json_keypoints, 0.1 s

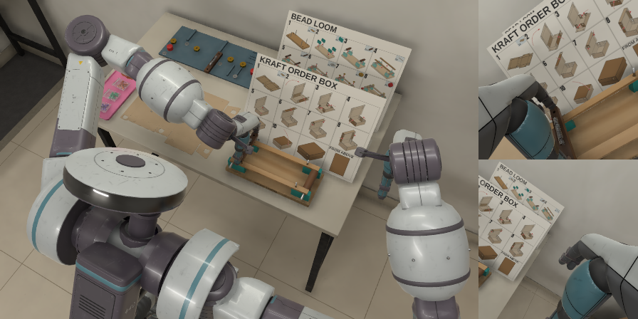R 546 -478 1127, 0 1 -100, 100 0 0, 119, tips 21 -14 152, 30 130 154, 6 130 155. L 578 -55 914, 2 0 -100, -100 1 -2, 75, tips 21 7 154, 21 -120 155, 8 -56 79. Base. Camera -93 -442 2068, 45 28 -85, 47 -88 -5
{"right": {"points": [545.8, -479.3, 1246.6, 476.1, -478.5, 1126.7, 615.1, -478.5, 1126.6], "thumb": [21.3, -13.6, 151.9], "index": [29.9, 129.6, 153.6], "middle": [5.7, 130.3, 154.5]}, "left": {"points": [575.5, -54.7, 1034.0, 531.2, -54.2, 912.8, 625.8, -54.9, 915.2], "thumb": [21.3, 6.8, 153.5], "index": [21.3, -120.4, 154.9], "middle": [8.4, -55.9, 78.9]}, "base": [0.0, 0.0, 0.000]}

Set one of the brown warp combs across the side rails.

{"right": {"points": [545.7, -479.2, 1246.7, 476.0, -478.4, 1126.8, 615.0, -478.4, 1126.7], "thumb": [21.2, -13.5, 151.9], "index": [30.0, 129.5, 153.6]}, "left": {"points": [574.5, -54.0, 1032.9, 539.1, -54.2, 911.7, 618.1, -55.4, 914.4], "thumb": [21.5, -8.3, 155.9], "index": [21.9, -105.5, 157.3], "middle": [8.4, -55.1, 79.6]}, "base": [-0.1, 0.0, 0.000]}
